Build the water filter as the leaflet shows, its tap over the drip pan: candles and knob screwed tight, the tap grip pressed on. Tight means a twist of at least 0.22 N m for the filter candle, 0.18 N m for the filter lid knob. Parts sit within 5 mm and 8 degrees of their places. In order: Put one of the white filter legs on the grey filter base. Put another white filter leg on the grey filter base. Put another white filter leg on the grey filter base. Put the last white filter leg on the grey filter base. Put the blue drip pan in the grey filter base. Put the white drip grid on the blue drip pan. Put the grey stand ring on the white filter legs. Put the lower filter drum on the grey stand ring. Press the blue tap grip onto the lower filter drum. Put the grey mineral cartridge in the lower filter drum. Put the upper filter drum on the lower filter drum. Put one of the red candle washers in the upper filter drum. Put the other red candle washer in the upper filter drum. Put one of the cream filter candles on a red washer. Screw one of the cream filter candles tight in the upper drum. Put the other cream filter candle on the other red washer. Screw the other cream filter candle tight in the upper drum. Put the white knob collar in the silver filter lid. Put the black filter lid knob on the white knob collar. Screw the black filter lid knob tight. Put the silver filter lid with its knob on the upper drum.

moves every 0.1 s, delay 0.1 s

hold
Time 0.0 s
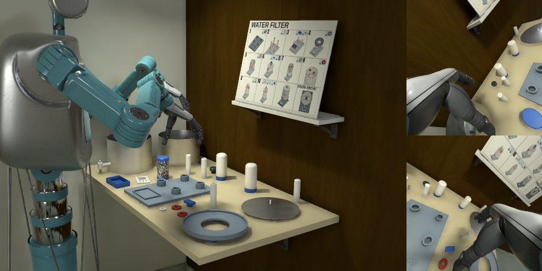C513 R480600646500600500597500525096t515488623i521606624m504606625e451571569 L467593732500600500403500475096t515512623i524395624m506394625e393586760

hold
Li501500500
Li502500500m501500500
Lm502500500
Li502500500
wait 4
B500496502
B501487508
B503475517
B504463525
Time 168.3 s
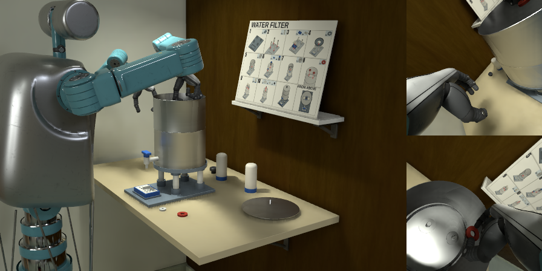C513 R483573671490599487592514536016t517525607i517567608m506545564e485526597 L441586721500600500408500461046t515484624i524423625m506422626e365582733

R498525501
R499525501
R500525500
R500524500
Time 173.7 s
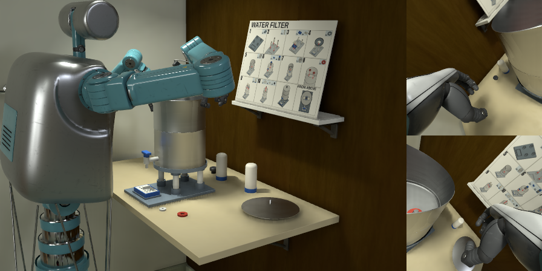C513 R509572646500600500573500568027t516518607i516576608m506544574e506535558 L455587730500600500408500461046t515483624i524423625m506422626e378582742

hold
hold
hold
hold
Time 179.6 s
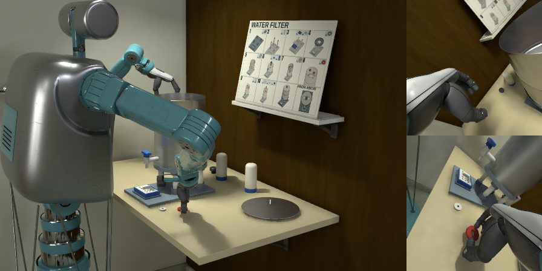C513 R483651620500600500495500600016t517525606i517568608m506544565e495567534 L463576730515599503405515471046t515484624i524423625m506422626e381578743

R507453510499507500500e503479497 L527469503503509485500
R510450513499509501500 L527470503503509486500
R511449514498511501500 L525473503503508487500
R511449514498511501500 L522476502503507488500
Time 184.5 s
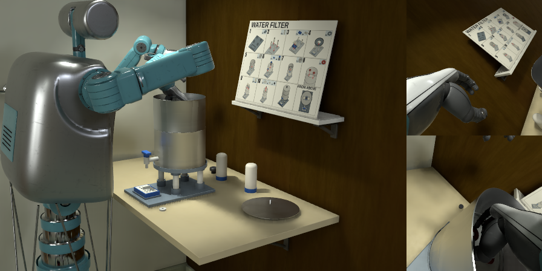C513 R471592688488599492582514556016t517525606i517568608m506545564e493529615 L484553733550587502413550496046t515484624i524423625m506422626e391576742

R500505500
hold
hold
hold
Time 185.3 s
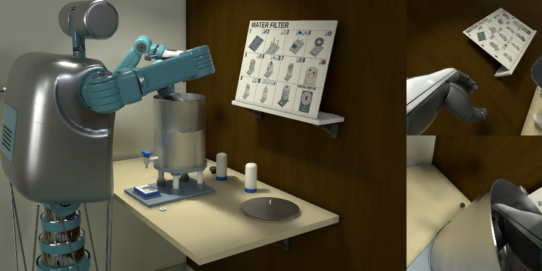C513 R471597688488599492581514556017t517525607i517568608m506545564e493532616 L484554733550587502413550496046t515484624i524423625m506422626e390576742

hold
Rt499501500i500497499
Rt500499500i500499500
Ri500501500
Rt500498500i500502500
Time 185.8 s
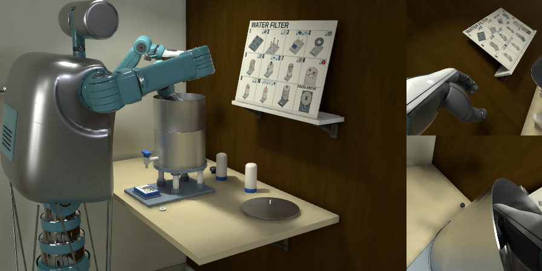C513 R471597688489599492582514556017t517524607i517568608m506545564e493532616 L484553733550587502413550496046t515484624i524423625m506422626e390576742

Rt500498500i500503500
Rt499496500i499505500m500500502
Rt499495500i499506500m500499505
R500498500m500500506
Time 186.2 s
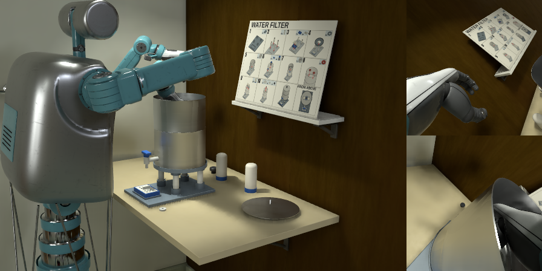C513 R471597688489599492582514556021t517522607i517571608m506545564e493532616 L484553733550587502413550496046t515484624i524423625m506422626e391576742

R500487500t500498500m500500506
R500475500m500499505
R500466500
R500464500m500499502
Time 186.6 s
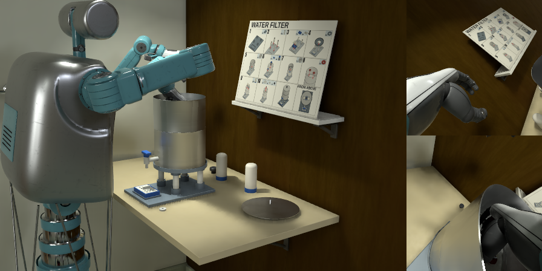C513 R471592688489599492582514556027t516518607i516575608m506544572e493529615 L484553733550587502413550496046t515484624i524423625m506422626e391576742

R500463501m500500501
R500463500
R500463500
R500463500
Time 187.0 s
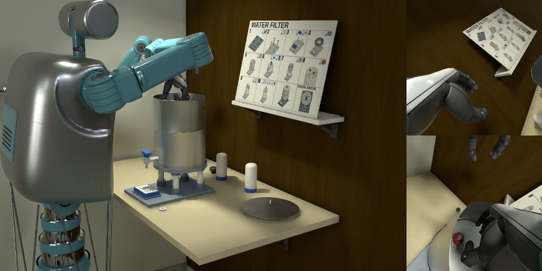C513 R471576688488599492582514556026t516518607i516575608m506543574e491522613 L484553733550587502413550496046t515484624i524423625m506422626e390576742

R500462500
R500462500
R500468500
R500477500
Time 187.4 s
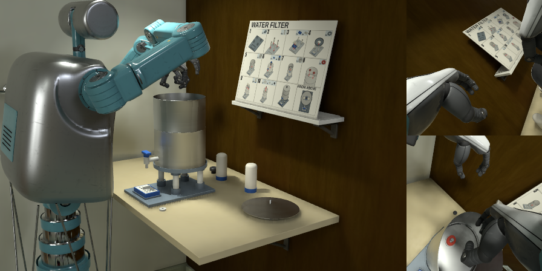C513 R471560688488599492582514556026t516518607i516575608m506543574e489515612 L484553733550587502413550496046t515484624i524423625m506422626e390576742

R500487500
hold
hold
hold
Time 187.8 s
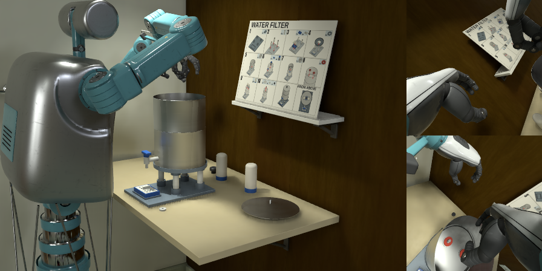C513 R471553688489599492582514556026t516518607i516575608m506543574e487512612 L484553733550587502413550496046t515484624i524423625m506422626e390576742

Rt500500501i500501502m500500501
Rt501496508i500507510m499501512
Rt503486515i501519516m499513534
Rt499476515i505525513m499544547
Rt499475508i506519506m501558537
Rt498484502i504508501m501549517
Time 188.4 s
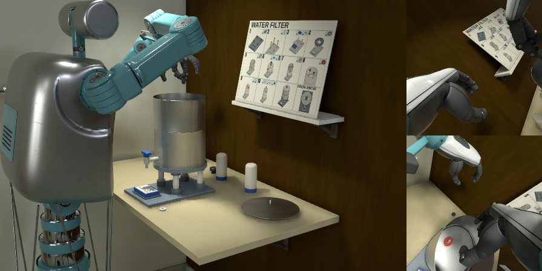C513 R471554688489599492582514556055t518505621i517595624m505555608e487512612 L484553733550587502413550496046t515484624i524423625m506422626e391576742

Rt499494500i504503500m501524502
Rt499497500i503503500m501510500
hold
R505499498t499507501i501492501m500494500
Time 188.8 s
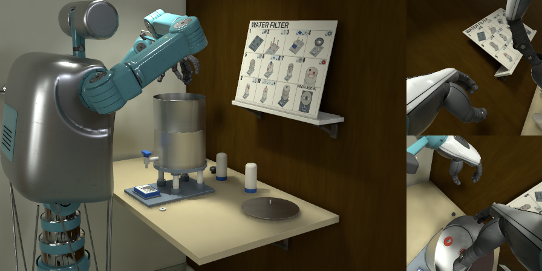C513 R471554688489599492582514556096t516489623i523605624m506604625e487512612 L484553733550587502413550496046t515484624i524423625m506422626e391576742

R517498492501499500500t499513501i500487501m500489500
R530497486501498499500t500515501i500489500m500489500
R540496481t500512500m500489500
R545496478501498499500t500510500i500494499m500488500
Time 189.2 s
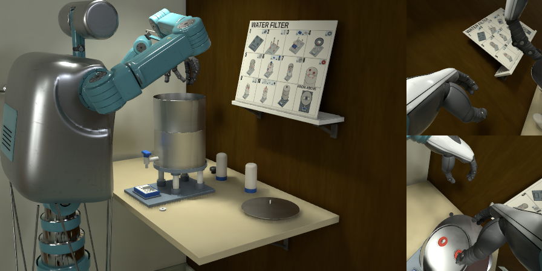C513 R478553685489599493581513557079t515500625i524592626m506596625e491513607 L484553733550587502413550496046t515484624i524423625m506422626e390576742

R547499476501498498500t500506500i500496500
R547504476501498498500t500504500i500495500
R546511476501498498500i500495500
R543519477501498499500t500503500i500499500m500498500
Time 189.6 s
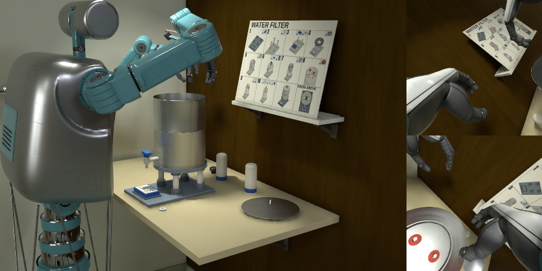C513 R497552675492599494579510560062t515509624i524587626m506584626e499517593 L484553733550587502413550496046t515484624i524423625m506422626e390576742

R539526478501498499500t499500500i500499500m500499500
R535533479501498499500t499500500i500499500
R530538480501498499500t500499500i500498500
R526542482501498499500e507520477
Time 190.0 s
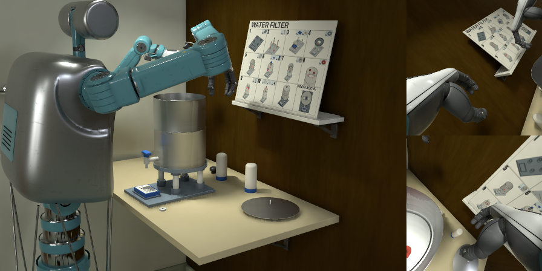C513 R515563666493600495578508563058t515511624i524585625m506583626e505526580 L484553733550587502413550496046t515484624i524423625m506422626e390576742

R524544483500498498500e505520478
R523545484
R522545484501499499500
R523547487501499499500
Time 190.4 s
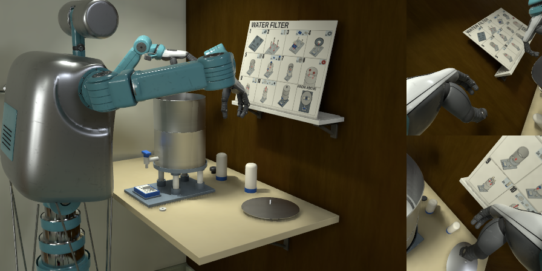C513 R525581659495600496576506565058t515510624i524584625m506583626e507535571 L484553733550587502413550496046t515484624i524423625m506422626e390575741

R524546493501498499500
R523546501501498499500
R521544512502498498500
R518541523502497498500
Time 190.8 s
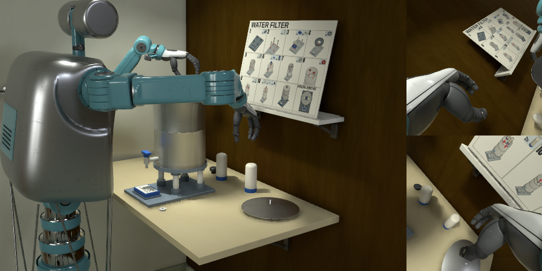C513 R535601656496600497574505567058t515510624i524583625m506583626e508545568 L484553733550587502413550496046t515484624i524423625m506422626e390576741

R515535534502497498500
R511527538502498498500
R507519536
R505513531501499499500
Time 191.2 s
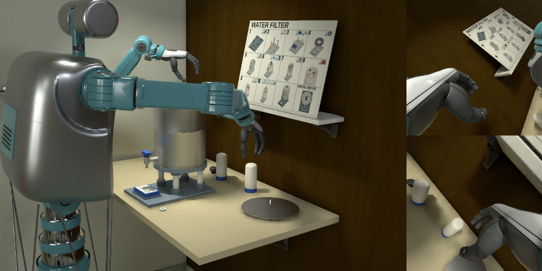C513 R542617668498600499572502570058t515510624i524583626m506583626e508554582 L484554733550587503413550496046t515484624i524423625m506422626e390575741

R503508524501499499500
R502505515
R501501507501500499500
R500500502
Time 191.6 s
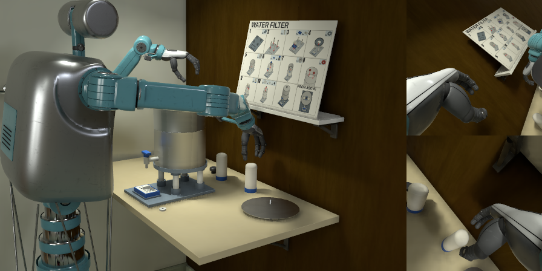C513 R544621678499600499571501570058t515510624i524583625m506583626e505557593 L484553733550587502413550496046t515484624i524423625m506422626e390575741

hold
hold
hold
R499508501t500504500i500496500m500495500
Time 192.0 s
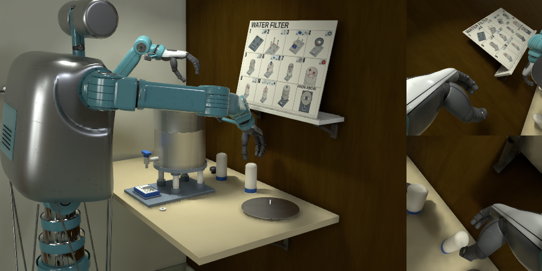C513 R544621679500600500571500570058t515510624i524583626m506583626e505558593 L484553733550587502413550496046t515484624i524423625m506422626e390576741

R498516502t500505500i500495500
R498520502i500495500m500495500
R499518501t500504500i500495500m500494500
R500515500t500504500i500495500m500494500
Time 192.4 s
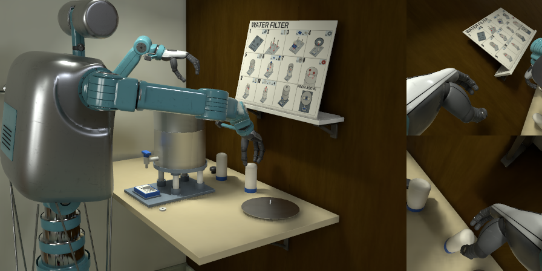C513 R543628679500600500571500570049t515514624i524579626m506578626e504560594 L484554733550587502413550496046t515484624i524423625m506422626e390576741

R499512500t500504500i500495500m500494500
R500506500t500504500i500495500m500494500
R500502500t500504500i500494500m500499500
Rt500499500i500495500
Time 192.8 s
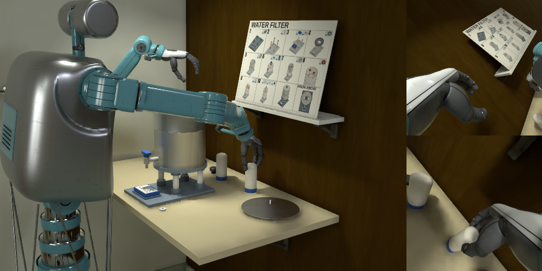C513 R543631679500600500571500570039t515518625i524572626m506572626e504563595 L484553733550587502413550496046t515484624i524423625m506422626e390576741

Rt500501500i500499500m500498499
Rt500507499i500497499m500495498
Rt501514498i499495499m500493498
Rt501513498
Ri499495499m500493499
